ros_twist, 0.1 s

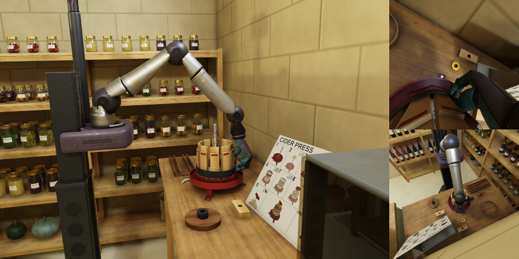R 596 -89 98, -46 10 -88, 85 -26 -47, 0, tips 15 39 124, 24 53 125, 6 54 125, -10 43 56, -22 41 51. Base. Camera 199 -1204 515, 19 96 -20, 98 -20 -3

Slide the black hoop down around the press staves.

twist: {linear: {x: -0.003, y: 0.004, z: -0.005}, angular: {x: 0.00, y: 0.00, z: 0.00}}
gripper: {position: 0.000}
thumb: {thumb_x: 0.000, thumb_y: 0.000, thumb_z: 0.000}
index: {index_x: 0.000, index_y: 0.000, index_z: 0.000}
middle: {middle_x: 0.000, middle_y: 0.000, middle_z: 0.000}
ring: {ring_x: 0.000, ring_y: 0.000, ring_z: 0.000}
little: {little_x: 0.000, little_y: 0.000, little_z: 0.000}
cmd_vel: {linear: {x: 0.000, y: 0.000}, angular: {z: 0.00}}
